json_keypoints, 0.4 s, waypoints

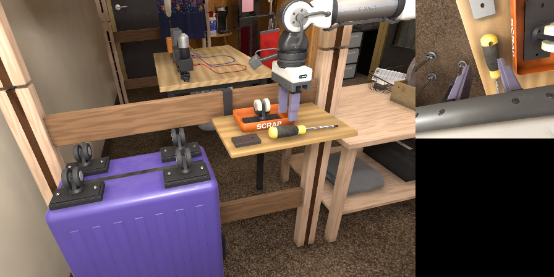R 598 -287 818, 0 0 -100, 51 -86 -1, 44. Base. Camera 568 364 1101, 32 -82 -48, -94 -32 -7
{"arm": {"points": [598.1, -287.7, 937.9, 581.2, -260.0, 818.1, 613.8, -314.7, 817.7]}, "base": [0.0, 0.0, 0.000]}

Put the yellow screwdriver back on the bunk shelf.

{"arm": {"points": [584.3, -264.5, 999.2, 563.7, -231.8, 879.5, 602.4, -296.7, 878.9]}}
